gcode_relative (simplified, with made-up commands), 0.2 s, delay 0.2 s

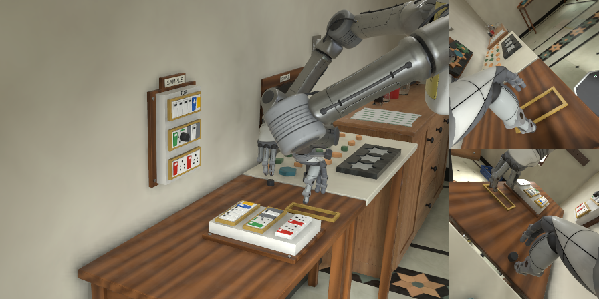R 563 -299 59, 0 0 -100, 0 100 0, 48, tips 13 19 134, 26 83 135, 7 83 135, -11 43 71. L 398 -105 61, 0 -1 -100, 26 97 -1, 83, tips 10 -1 134, 25 -101 136, 7 -100 136, -11 -44 71. Camera 269 1413 647, 25 -92 -29, -96 -26 2

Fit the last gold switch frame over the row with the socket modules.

T1 G91 G1 X0.0 Y0.1 Z-0.4 A0.0 B0.0 C0.0 S48.0
T2 G91 G1 X0.0 Y0.0 Z0.0 A0.0 B0.0 C0.0 S83.5
